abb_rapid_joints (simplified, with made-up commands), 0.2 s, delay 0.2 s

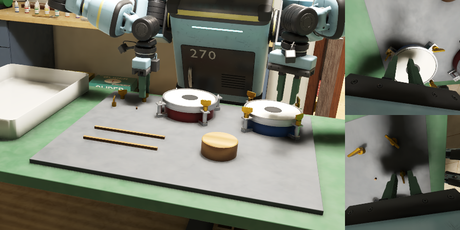R joints 141 50 -112 139 -85 77 -4, 344 -195 44, -1 0 -100, -100 1 1, 25. L joints 152 50 -114 112 -71 83 38, 470 245 127, -1 0 -100, -33 -94 0, 24. Torso joints 359. Base. Camera 1582 205 489, -90 -22 -37, -25 97 5
T_ROB_R: MoveAbsJ [141.1,50.4,-112.0,139.5,-85.4,76.6,-3.7], v10, fine, tool0;
T_ROB_R: g_MoveTo 24.9;
T_ROB_L: MoveAbsJ [151.7,49.5,-114.4,112.2,-71.1,83.2,37.6], v10, fine, tool0;
T_ROB_L: g_MoveTo 24.4;
Set_torso [359.5];
Set_base [0.0,0.0,0.0];

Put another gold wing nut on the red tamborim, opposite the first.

T_ROB_R: MoveAbsJ [140.4,50.3,-112.4,139.5,-86.6,76.2,-3.4], v20, fine, tool0;
Set_base [0.1,0.0,0.0];
